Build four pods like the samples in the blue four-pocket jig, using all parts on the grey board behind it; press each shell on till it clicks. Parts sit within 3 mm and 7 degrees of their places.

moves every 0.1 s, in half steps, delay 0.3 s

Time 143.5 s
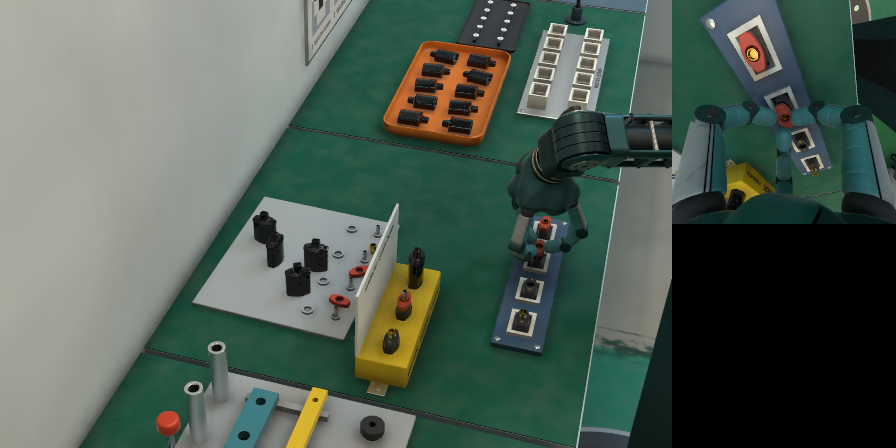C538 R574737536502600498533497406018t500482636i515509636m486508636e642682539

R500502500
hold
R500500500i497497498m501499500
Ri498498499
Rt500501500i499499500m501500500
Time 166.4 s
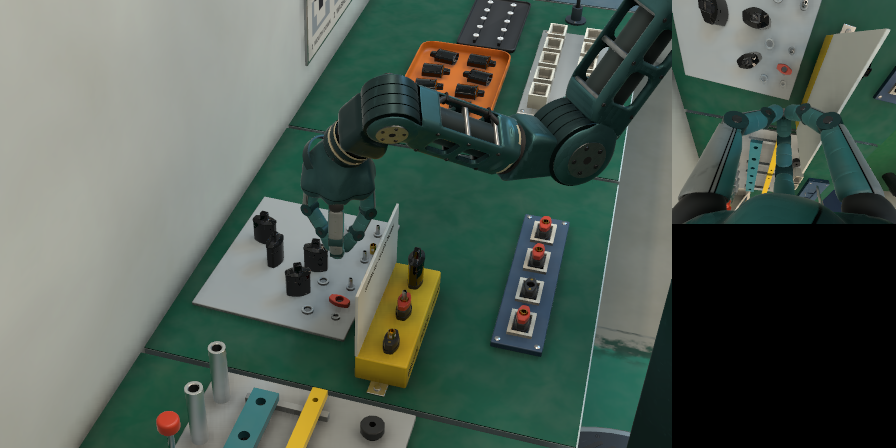C538 R502708508499600500583501443003t500490652i508505652m492505652e575677518

R609518491500496498500m503499499
R605534492500496498500
R603542493500496498500
R599548494500496498500
R595554493500496498500
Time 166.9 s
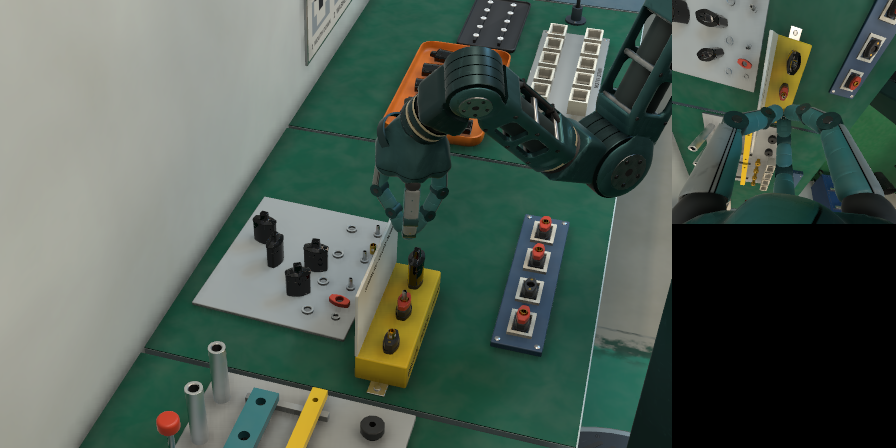C538 R530702506499600499585500447003t500490652i508505652m492505653e595685521

R591560494500496500500
R583564496
R567564496500498498500
R549562496500498498500
R528552497
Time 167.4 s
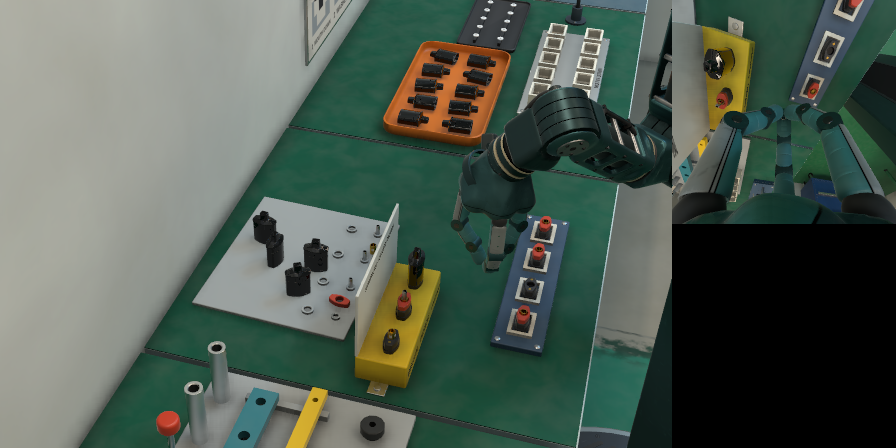C538 R553715504499600500586501450003t500490652i508505652m492505653e615687532

R514536499
R504518499
hold
hold
R500500500
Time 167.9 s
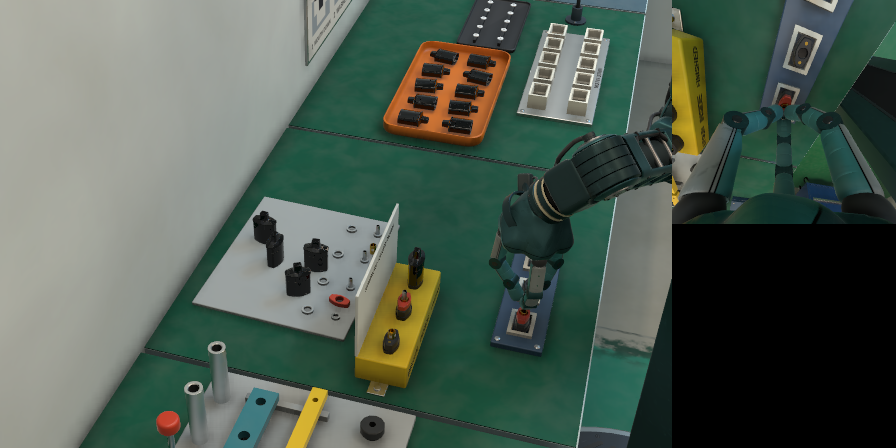C538 R565729503500600500587500450003t500490652i508505652m492505653e624686542

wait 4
R500502500
R500506500
R500510502
R500510502
R500508500
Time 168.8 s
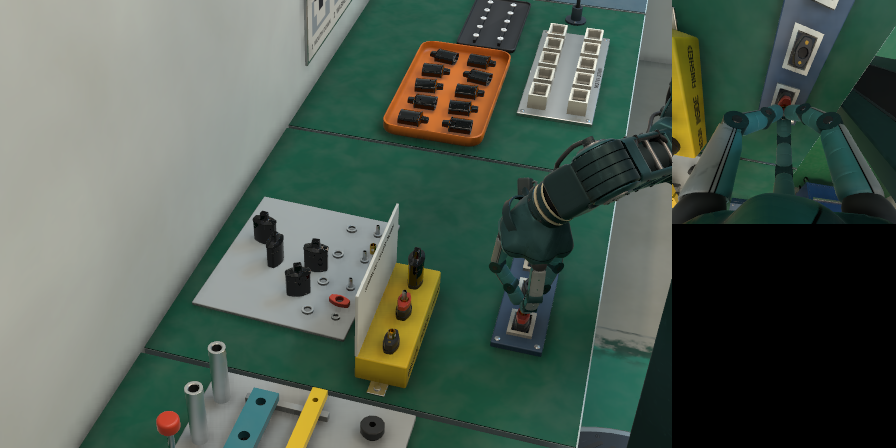C538 R565730503500600499587500451003t500490652i508505652m492505653e624686542

hold
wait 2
Rt500501499i499499499m501499499
Rt500501500i499500500m501500500
Rt500499500i501501500m499501500
Rt500498500i502501500m498501500
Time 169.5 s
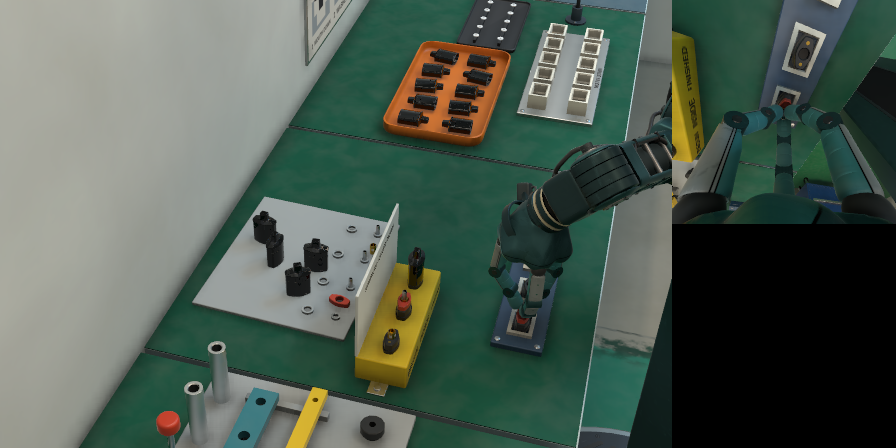C538 R565732503500600500587500451003t500490652i508505652m492505653e625686542

Rt500497500i502501500m498501500
Rt500497500i503502500m497502500
Rt500497500i504502500m496502500
hold
hold
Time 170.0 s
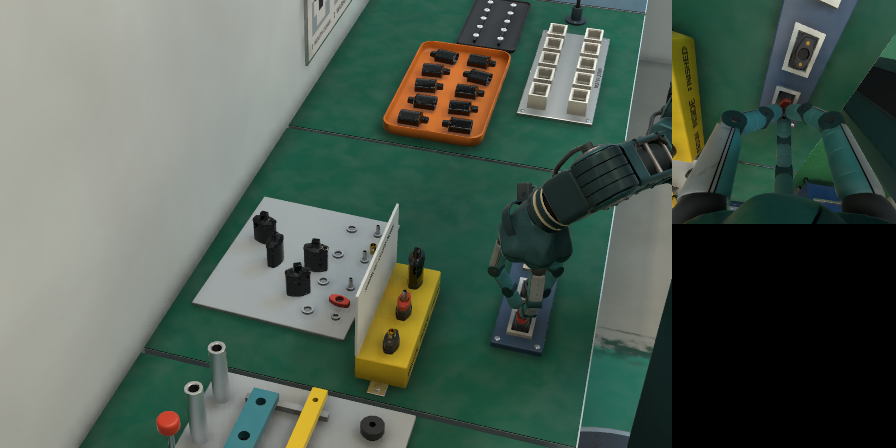C538 R565732503500600500587500451007t500488652i510506653m490506653e625686542

hold
hold
hold
R500486500
R498468500t500501500i499499500m502499499
R483452504m501500500
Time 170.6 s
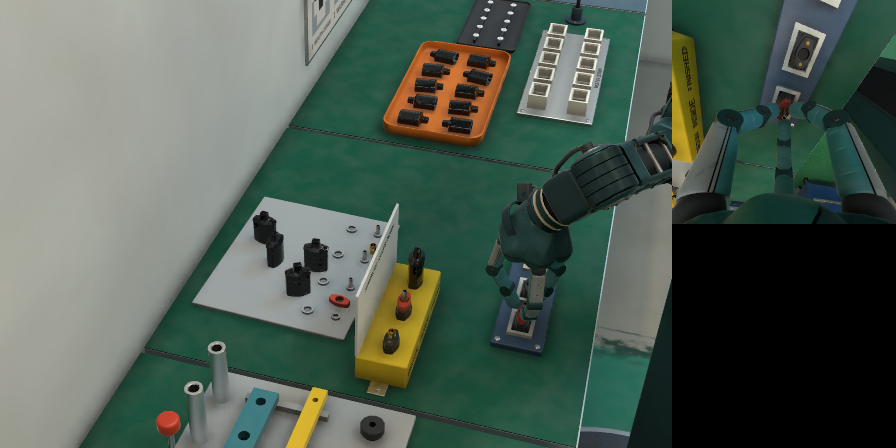C538 R565732503500600500587500451015t500485652i514508653m487508653e625686542

R466442511
R447438517502502500500
R432438523502504500500
R420440528
R415444530500504500500
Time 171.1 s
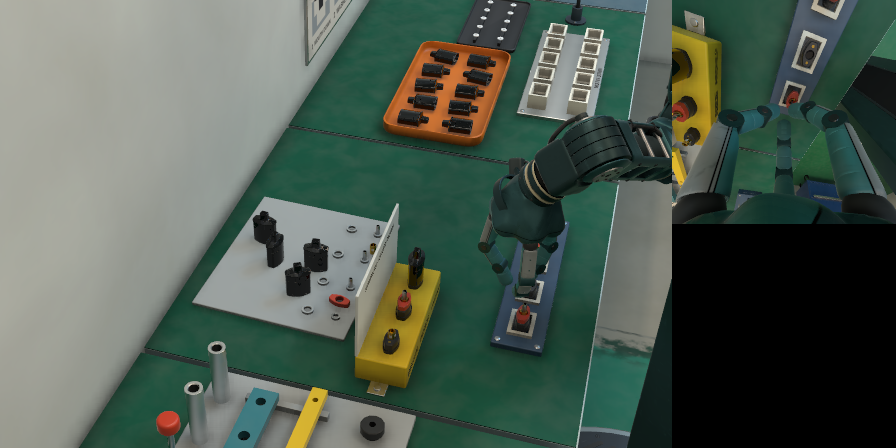C538 R560721505500600499587500450013t500486652i513507653m487507653e622687539

R413450530
R411456531502504500500
R409462531502504501500
R407470532500504502500
R405484532500504500500
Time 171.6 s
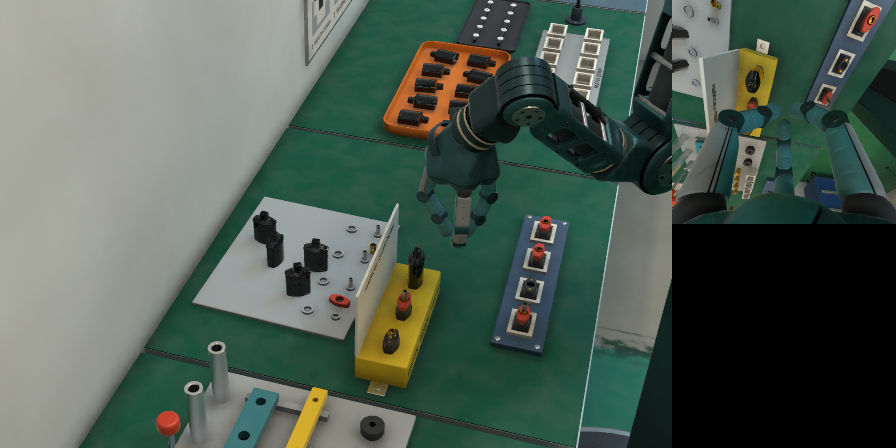C538 R538706513501600499585499448013t500486652i513507653m487507653e605687527

R405498532500504500500
R417526529500504502500
R435550522
R462564514500502502500
R484564504
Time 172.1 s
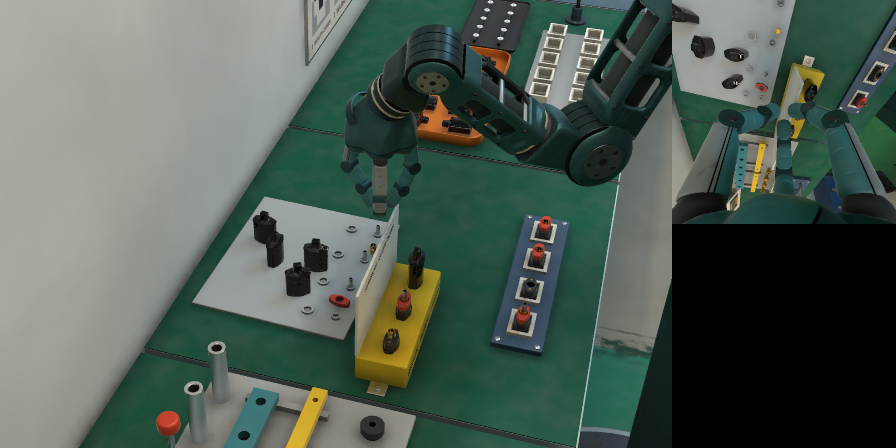C538 R511703522501600500583499444013t500486652i513507653m487507653e580680524

R498558500
R502550500
R502540500
R502532500
R502526500
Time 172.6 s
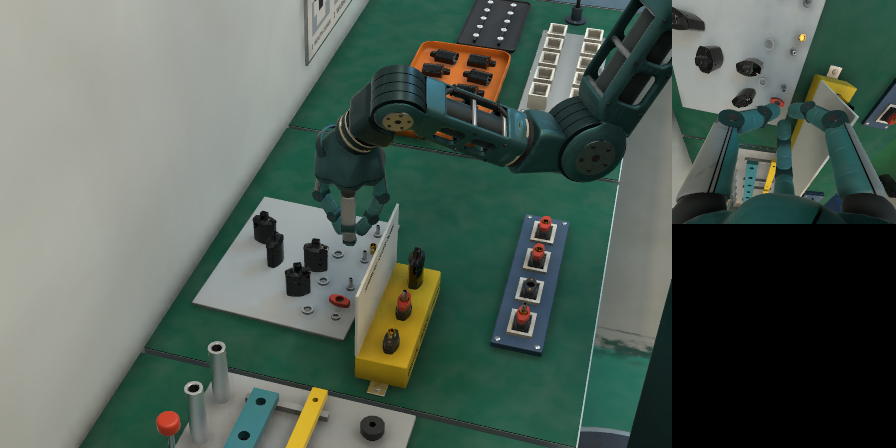C538 R506717524501600500583499444013t500486652i513507653m487507653e581680525

R500518500
R500508500
R500502500
hold
hold
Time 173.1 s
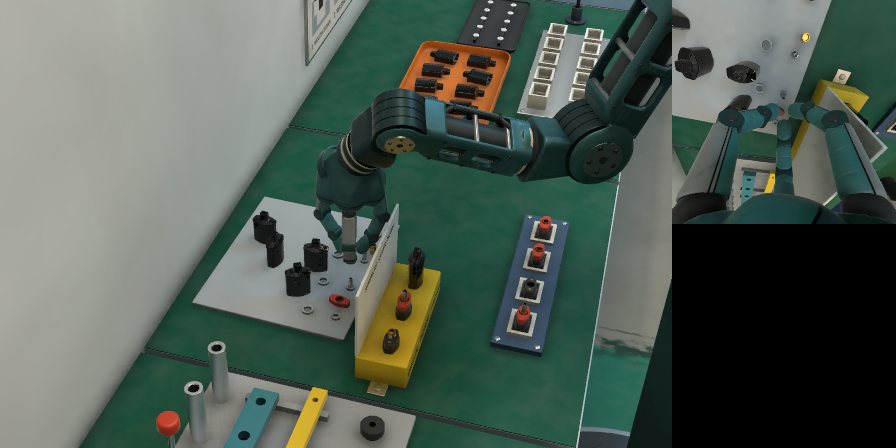C538 R506725524501600500583499444013t500486652i513507653m487507653e583681526

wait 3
R500506500
R500514500
R500522500
R500528500
R500534500
R502538500
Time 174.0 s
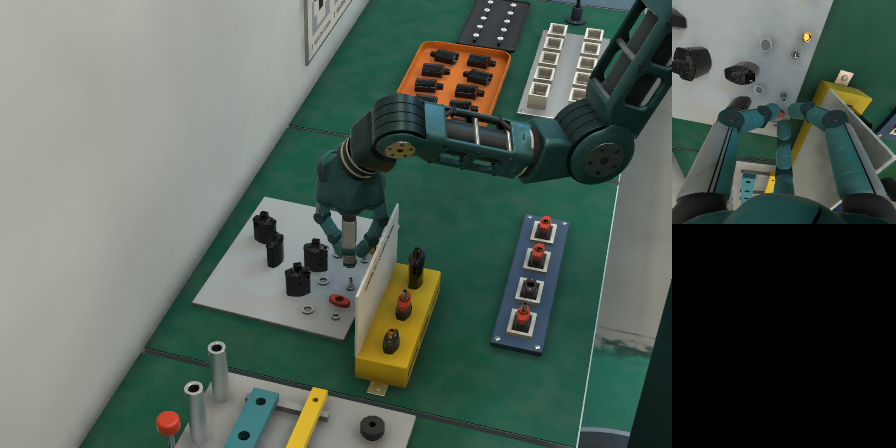C538 R506727524501600500583499444013t500486652i513507653m487507653e584682526

R502536500
R502530500
R500522500
R500516500
hold
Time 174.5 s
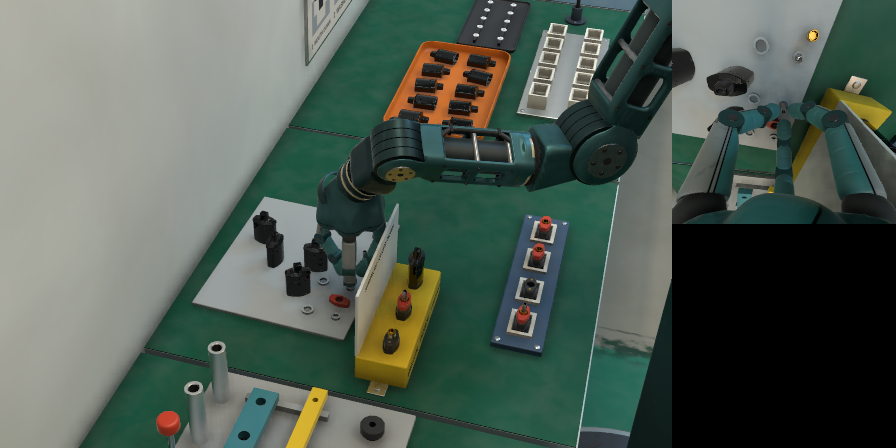C538 R506736524501600500583499444013t500486652i513507653m487507653e585682526

hold
Rt500503500i497499500m503498500
Rt500505500i496497500m505497500
Rt500505500m505497499
Rt500505500i495497500m506497499
Rt500505500i495497500m505497500
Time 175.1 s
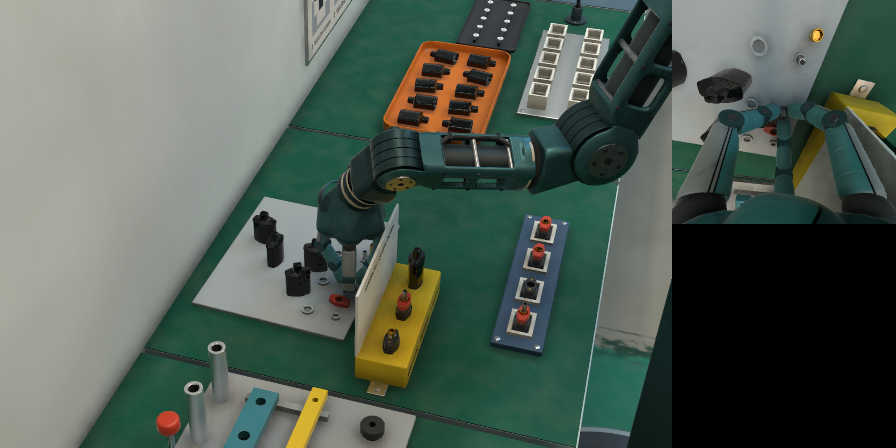C538 R506738524501600500583499444012t500486652i512507653m488507653e585682526

Rt500502499i496498498m504498498
Rt500502498
hold
hold
hold
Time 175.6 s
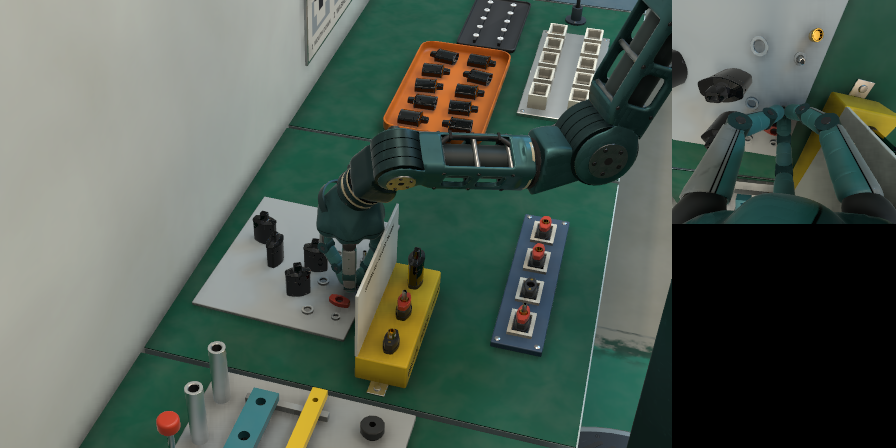C538 R506738524500600500583500444002t500491654i509505654m492505654e585682526

R500492500
R500482500
R500470500
R500462500
R500454500
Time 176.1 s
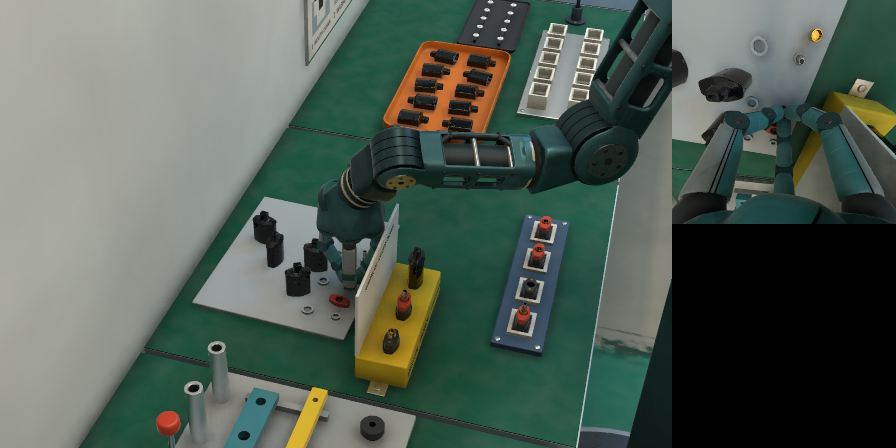C538 R506737524500600500583500444003t500491652i509505653m492505653e585682526

R500448500
R500446500
R500444500
R500438500
R502430500
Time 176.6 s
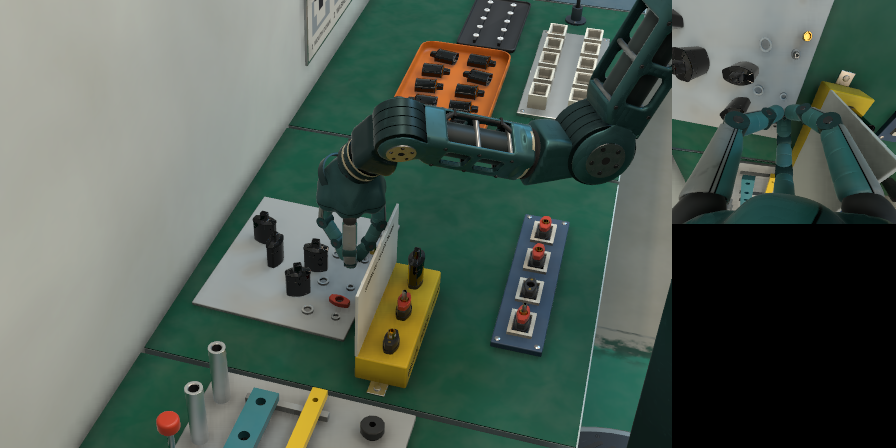C538 R506724524500600500583500444003t500491652i509505653m492505653e584682525

R517422502
R535420508500502500500
R563438513
R587462517501502498500
R599486518501504498500
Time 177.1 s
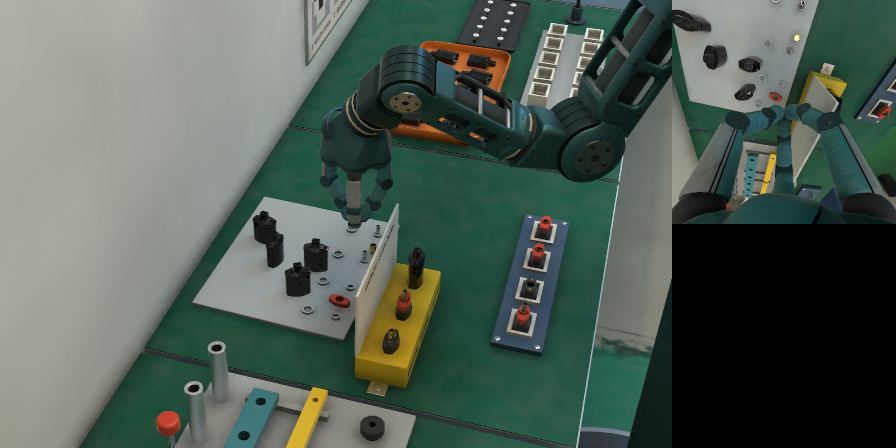C538 R509705524500600500582500443003t500491652i509505653m492505653e581680525

R604504519
R604520519500504498500
R600528520500504498500
R598534521500504498500
R596540519500504498500
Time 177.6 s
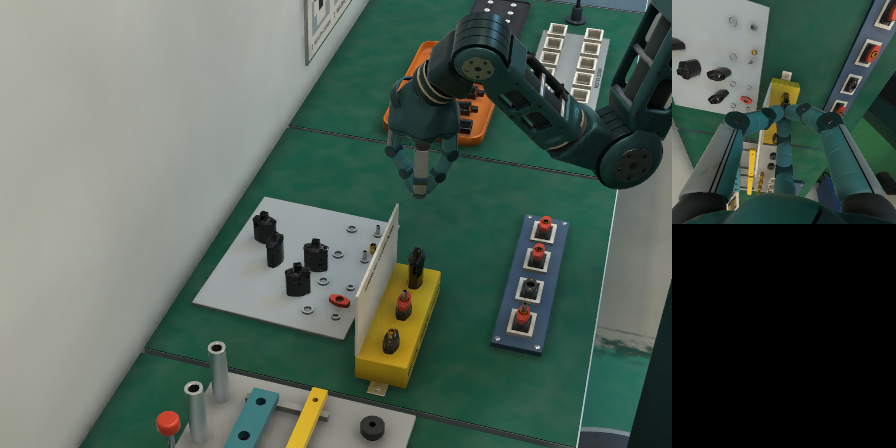C538 R532701528499600500581500441003t500491652i509505653m492505653e594685527

R593546518
R591550516502504500500
R587556517
R578560515500502500500
R563560513
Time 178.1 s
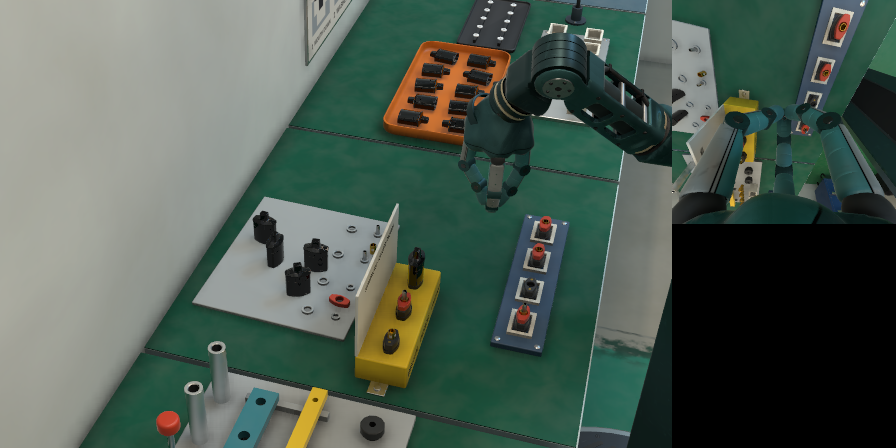C538 R557711533500600500579500439003t500491652i509505653m492505653e624687533

R548556509500502500500
R526546506
R511534503
R502518501
hold
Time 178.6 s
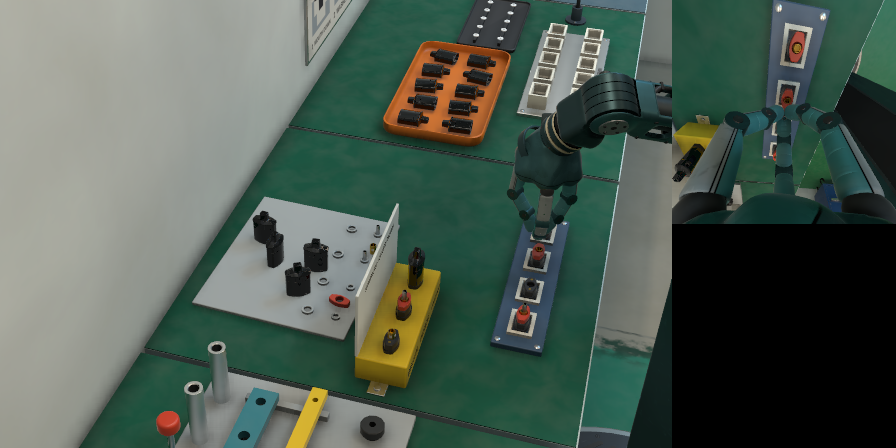C538 R575727537500600500578500437003t500491652i509505653m492505653e652678539

hold
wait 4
R500502498
R500504498
R500506500
R500508500
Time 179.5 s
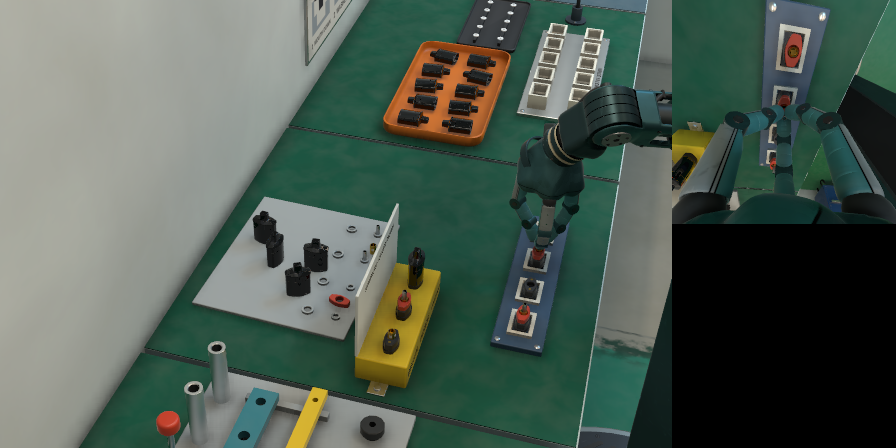C538 R575730537500600500577500437003t500491652i509505653m492505653e653677539

R500510500
R500508500
hold
hold
hold
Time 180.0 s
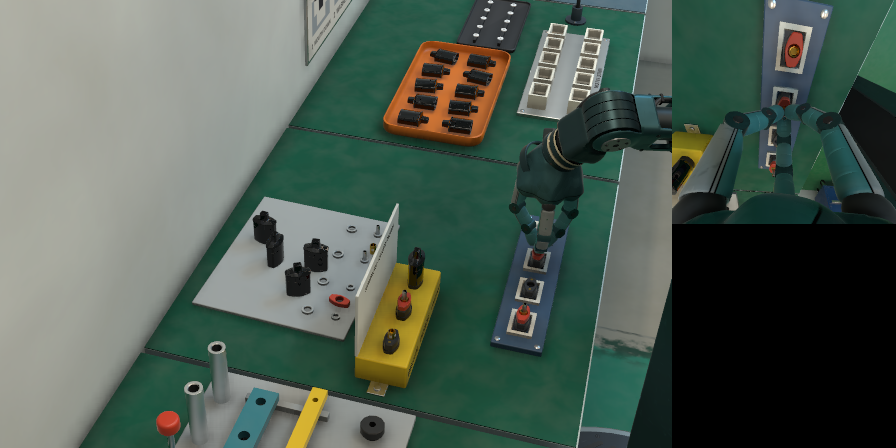C538 R575732537500600500577500437003t500491652i509505653m492505653e653677540

Rt500501499i498499499m501499499
Rt500499500i499500500m501500500
Ri501501500m499500500
Rt500498500i502501500m499501500
Rt500498500i502501500m498501500
Rt500497500i503502500m497502500
Rt500496500i504502500m496502500
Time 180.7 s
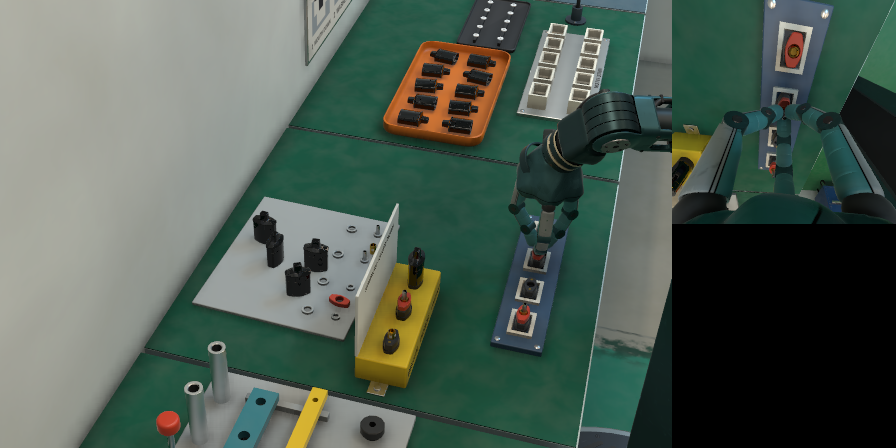C538 R575732537500600500578500437004t500489653i509505653m491505653e653677540

hold
hold
hold
hold
hold
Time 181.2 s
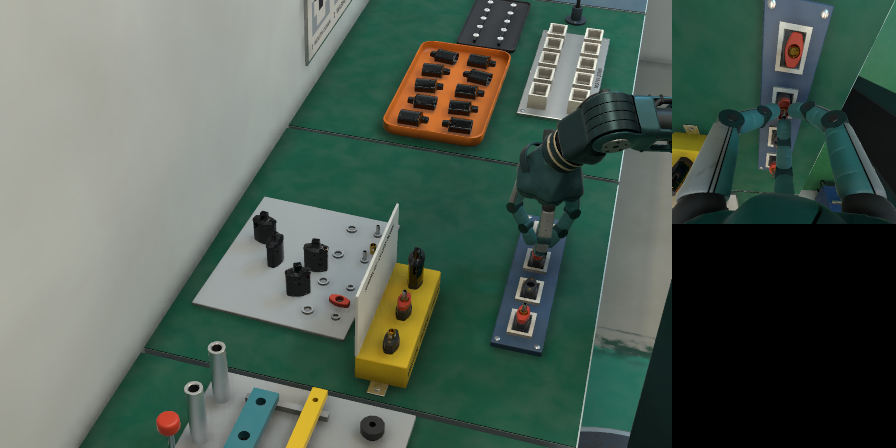C538 R575732537500600500578500437014t500485652i514508653m487508653e653677540

R500486500
R498468500t500498500i502501499m498501499
R487450499500502500500t500492500i506504499m493504499
R471440499
R447436501500504500500i505503500
R428438501500506498500
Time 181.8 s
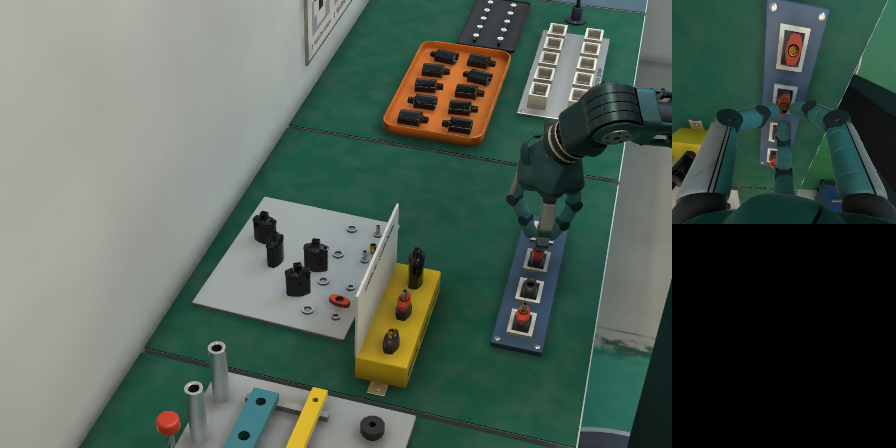C538 R574726537500600500577500436019t500482652i516509652m485509652e652678539

R414444501500506498500
R407452501500506500500
R403458502500508500500
R403464502500508500500
R402470502500508500500
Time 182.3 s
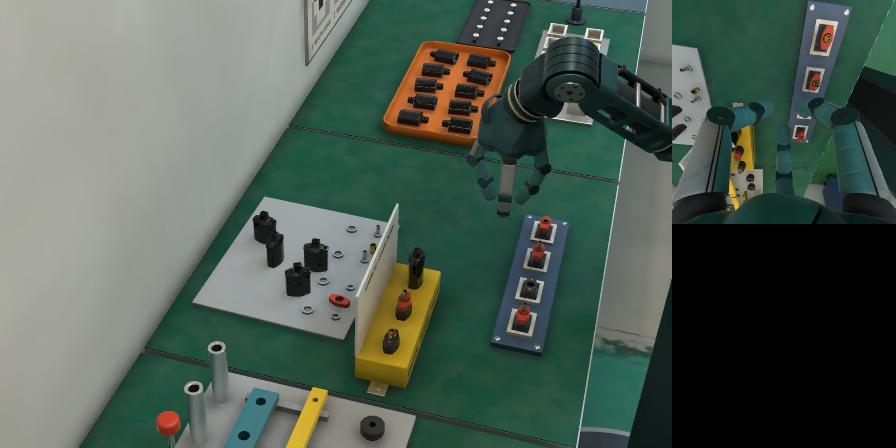C538 R558712537500600500574500433030t500477652i520512652m480512652e631685534

R399474501500508500500
R397478501500508500500
R397484501500508502500
R397490501500508502500
R397494501500508502500
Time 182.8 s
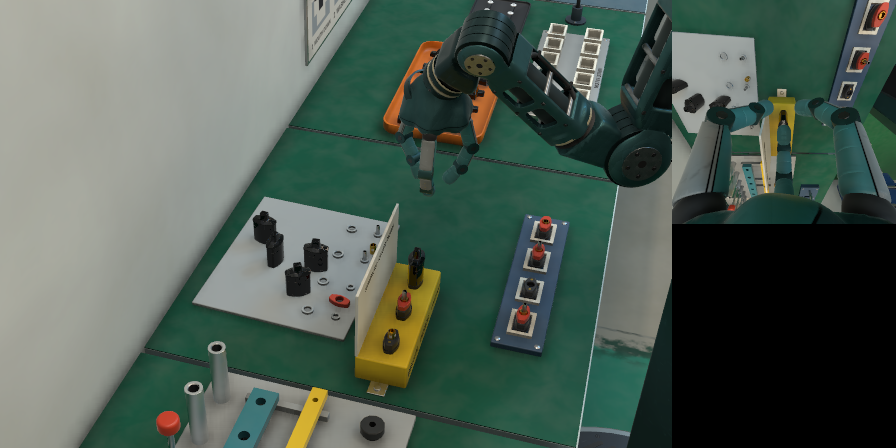C538 R528703537501600499569499427030t500477652i520512652m480512652e593685529

R398502503500508502500
R398510503500508502500
R399522501500508502500
R401532500500508502500
R414550501500506502500
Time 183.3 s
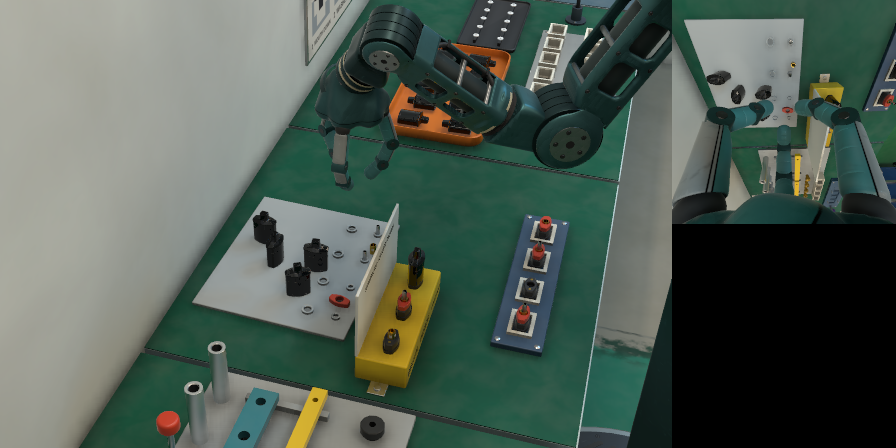C538 R504702538501600500564499423030t500477652i520512652m480512652e574677528

R426562500501506504500
R449570501
R467568500
R485556500499502502500
R496540499
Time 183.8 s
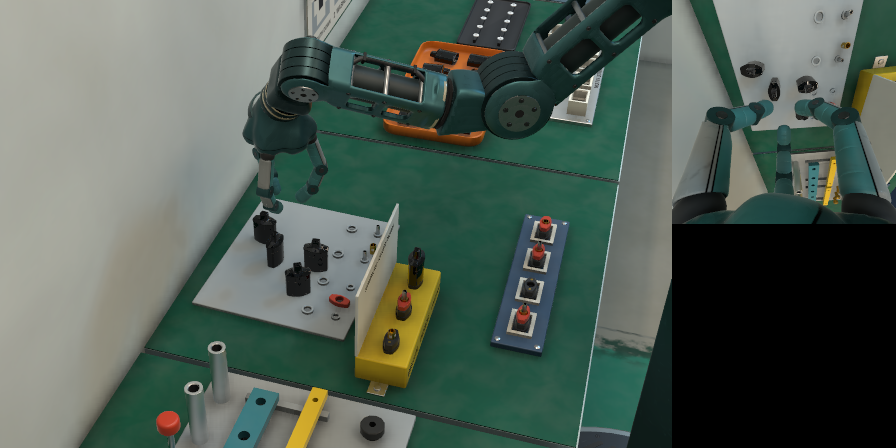C538 R481714538501600500559499419030t500477652i520512652m480512652e557665528

R498522500500500502500
R500510500
hold
R502500500
hold
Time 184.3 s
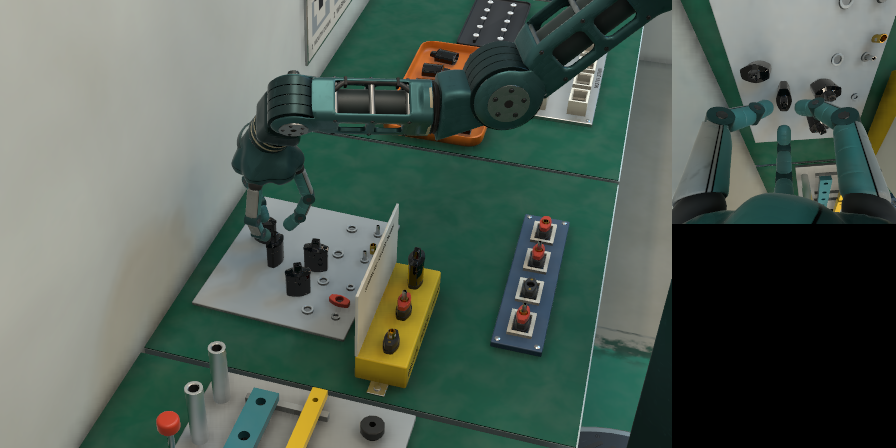C538 R477725538500600500558500419030t500477652i520512652m480512652e553662528

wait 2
R500506500
R500514500
R500522500
R500528500
R502530500
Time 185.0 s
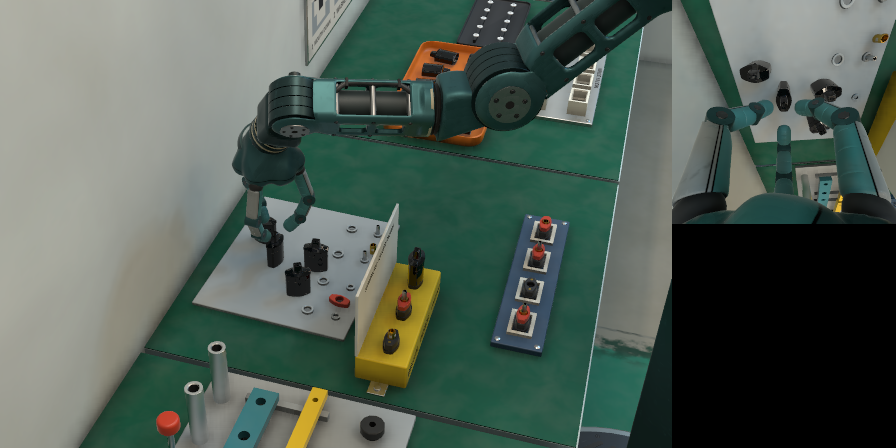C538 R478725538500600500558500419030t500477652i520512652m480512652e553662528

R502530500
R500524500
R498514500
R500506500
hold
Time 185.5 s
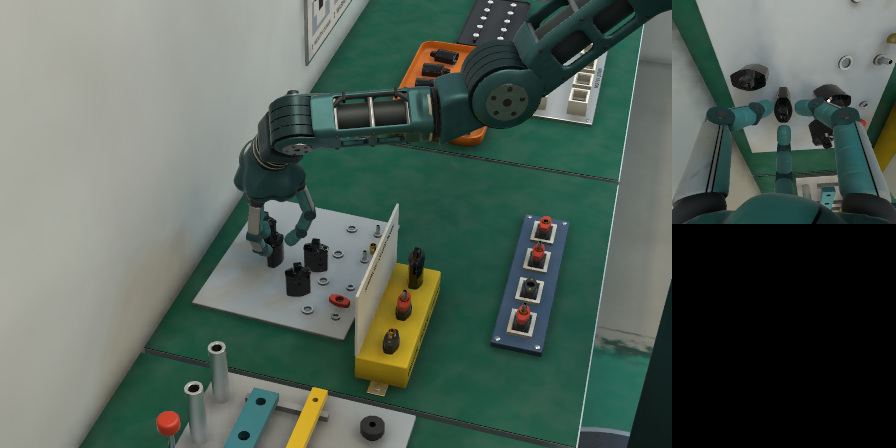C538 R478732538500600500558500419030t500477652i520512652m480512652e552661528

hold
Rt500503500i498499500m502499500
Rt500505500i496498500m504498500
Rt500505500
Rt500505500i496498500m504498500
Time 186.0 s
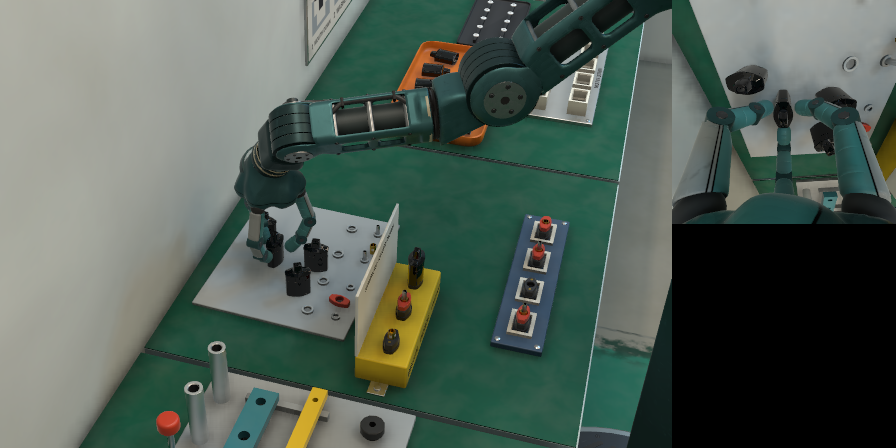C538 R478734538500600500558500419030t500477652i520512652m480512652e552661527

Rt500500499i501500500m501499500
Rt500504498i496497498m504498498
Rt500507497i491495496m508496496
Rt500510496i488493494m510494495
Rt500506497i492495496m506497497
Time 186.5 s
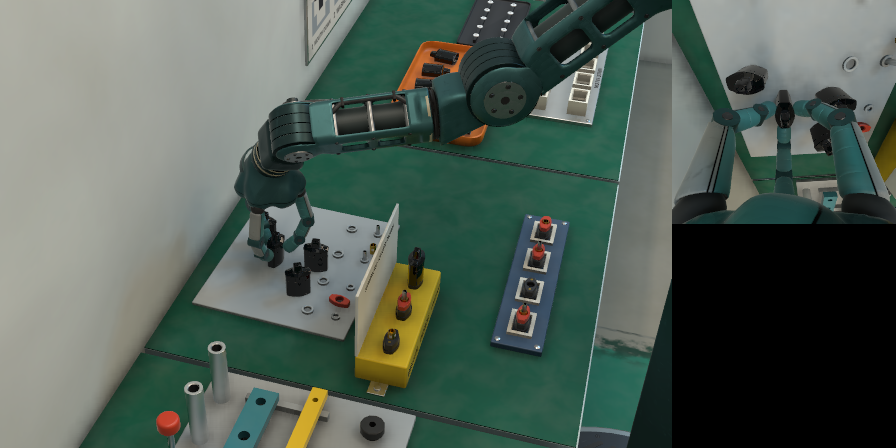C538 R478734538500600500558500419024t500480653i519511653m483510653e552661527

Rt500506498
hold
hold
R500484500
R500466502
